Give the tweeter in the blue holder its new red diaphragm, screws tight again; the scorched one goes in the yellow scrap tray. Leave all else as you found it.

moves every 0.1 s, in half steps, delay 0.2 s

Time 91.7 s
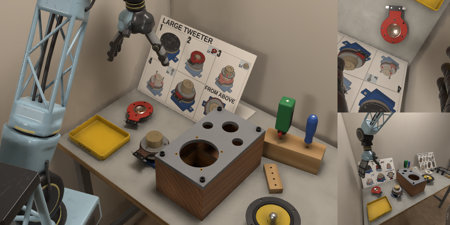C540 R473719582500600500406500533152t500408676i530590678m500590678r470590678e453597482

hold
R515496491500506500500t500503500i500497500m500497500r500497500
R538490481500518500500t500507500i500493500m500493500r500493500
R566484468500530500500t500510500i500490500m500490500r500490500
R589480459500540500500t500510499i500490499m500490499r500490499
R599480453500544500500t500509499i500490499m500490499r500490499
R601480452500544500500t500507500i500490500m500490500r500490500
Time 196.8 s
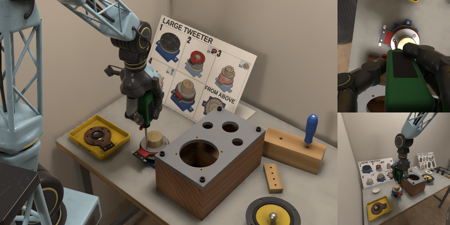C540 R479727516505600503546495588035t500479676i530522679m500538679r470517679e433579442

R500512500
hold
hold
R500510500
hold
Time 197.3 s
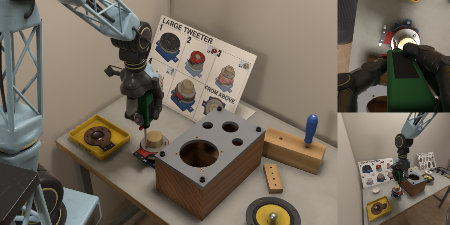C540 R479727516505600503546495588035t500479676i530522679m500538679r470517679e433579442

hold
hold
hold
hold
hold
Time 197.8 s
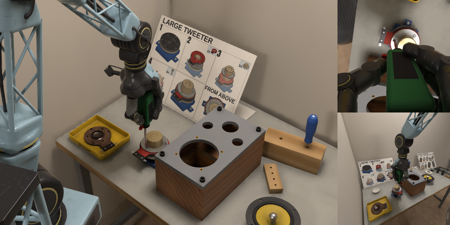C540 R479727516505600503546495588035t500479676i530522679m500538679r470517679e433579442

R501512498
hold
hold
R500510500
hold
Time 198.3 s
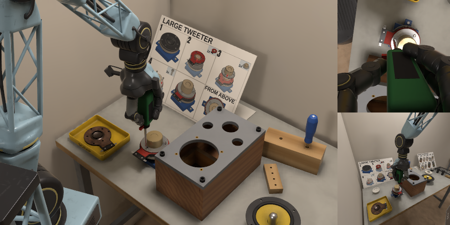C540 R479727516505600503546495588035t500479676i530522679m500538679r470517679e433579442

hold
hold
hold
hold
R499512498
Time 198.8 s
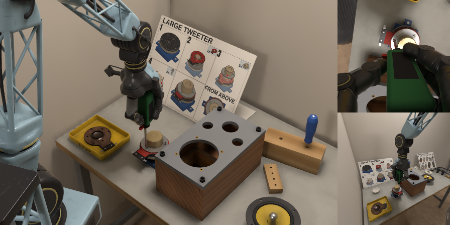C540 R479727516505600503546495588035t500479676i530522679m500538679r470517679e433579442

hold
hold
hold
hold
hold
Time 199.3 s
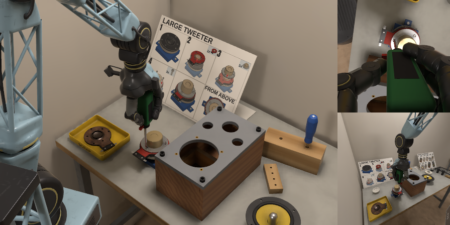C540 R479727516505600503546495588035t500479676i530522679m500538679r470517679e433579442

hold
R501504498
R501498498
R500496500
R500494500500498500500
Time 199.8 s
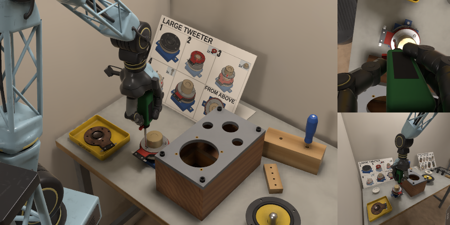C540 R479727516505600503546495588035t500479676i530522679m500538679r470517679e433579442

R500494500500496500500
R500494500
R502490501500498500500
R500488500
R499494498501504498500
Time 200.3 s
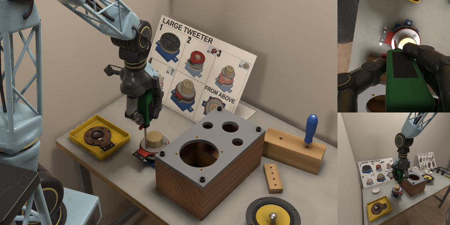C540 R479726516505600503545495589036t500479676i530522679m500538679r470517679e432578441

R496500499499508496500
hold
R498498499501502498500
hold
hold
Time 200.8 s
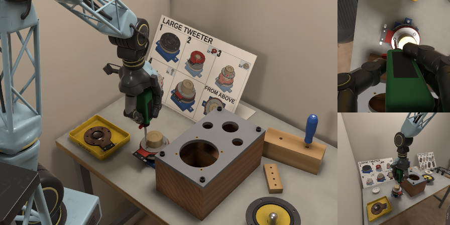C540 R479725516507600502547495588036t500479676i530522679m500538679r470517679e432578441

R500500500
R502504501501500502500
R502508501501500504500
R502510501
R500510500
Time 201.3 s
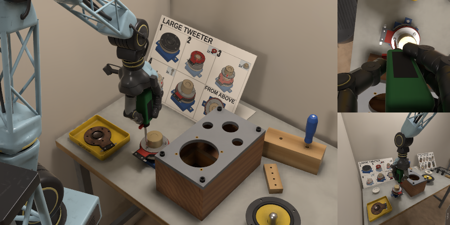C540 R479726516507600503548494588036t500479676i530522679m500538679r470517679e432578441

R499510498
R499512498
hold
hold
hold
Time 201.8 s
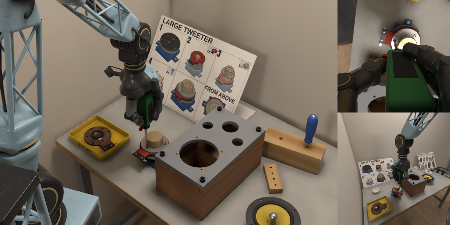C540 R479727516506600503548494588035t500479676i530522679m500538679r470517679e433579442

hold
hold
R500510500
hold
hold
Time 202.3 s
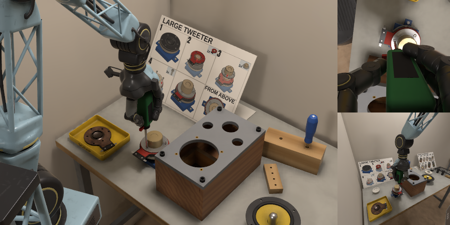C540 R479728516506600503547494588035t500479676i530522679m500538679r470517679e433579442

hold
Rr500499499
R501512498
R501510498
Ri500494498
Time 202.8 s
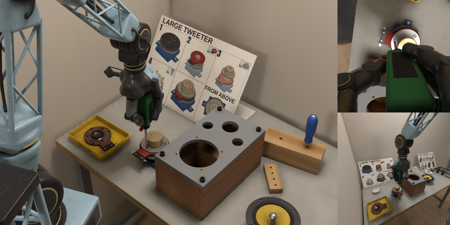C540 R479728516506600503546494588035t500479676i530521679m500538679r470517678e433579442

hold
hold
R501512498
hold
R499510498
